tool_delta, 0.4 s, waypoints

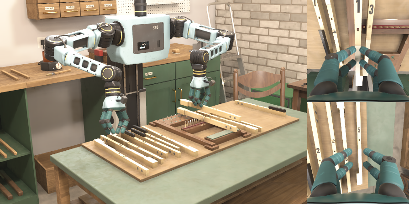R -158 544 1439, 5 94 -35, -80 -17 -58, 24, tips 19 -20 131, 19 20 131, -19 20 131, -19 -21 131. L 208 542 1775, 3 100 1, -78 3 -62, 6, tips 19 11 130, 19 -11 131, -19 -11 131, -19 11 131. Base. Camera 652, -1 29 96, 100 2 0

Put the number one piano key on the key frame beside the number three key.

R500498500500500500501t500500500i500500500m500500500r500500500 L500499501500500500494t500478487i500537474m500537474r500464474 B500500500
